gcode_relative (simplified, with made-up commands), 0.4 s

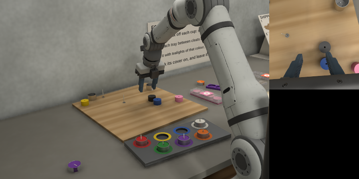R 701 -114 87, 33 -4 -94, -11 -99 0, 51. Base. Camera -315 558 529, 81 -48 -35, -53 -84 -6

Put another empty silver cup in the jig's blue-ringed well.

G91 G1 X71.1 Y-55.2 Z0.1 A-0.1 B-1.2 C-1.7 S51.4
